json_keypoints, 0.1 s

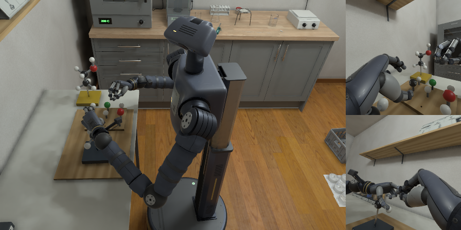R 395 -180 218, 46 82 -35, 53 6 84, 0, tips 14 45 122, 25 49 125, 5 52 126, -10 41 60, -21 40 55. L 478 -108 175, -5 -83 -56, -65 46 -61, 59, tips 15 -9 124, 23 -84 126, 6 -84 126, -10 -40 66, -21 -39 59. Base. Camera 284 908 1038, -13 -75 -65, -99 14 4
{"right": {"points": [340.0, -278.1, 259.8, 389.8, -180.7, 209.7, 400.4, -179.5, 226.6], "thumb": [14.0, 45.3, 122.1], "index": [25.0, 49.5, 125.5], "middle": [4.8, 52.4, 125.6], "ring": [-9.6, 40.8, 60.3], "little": [-21.5, 40.2, 54.7]}, "left": {"points": [484.5, -8.7, 242.7, 452.2, -89.7, 151.2, 503.8, -125.9, 199.4], "thumb": [14.7, -9.4, 123.8], "index": [23.5, -83.6, 125.6], "middle": [6.0, -84.1, 125.5], "ring": [-10.0, -39.9, 65.9], "little": [-21.1, -39.4, 59.3]}, "base": [0.0, 0.0, 0.000]}

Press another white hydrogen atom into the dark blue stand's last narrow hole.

{"right": {"points": [360.7, -317.7, 283.3, 403.6, -226.9, 216.8, 415.4, -223.2, 232.5], "thumb": [14.1, 45.4, 122.5], "index": [25.0, 49.6, 125.5], "middle": [4.9, 51.4, 125.0], "ring": [-9.7, 40.8, 60.2], "little": [-21.2, 40.2, 54.7]}, "left": {"points": [465.0, -52.8, 233.0, 447.9, -123.7, 129.7, 485.2, -167.7, 184.3], "thumb": [14.7, -9.5, 123.8], "index": [23.4, -83.5, 125.6], "middle": [5.8, -84.5, 125.4], "ring": [-10.0, -39.8, 65.9], "little": [-21.5, -39.3, 58.7]}}
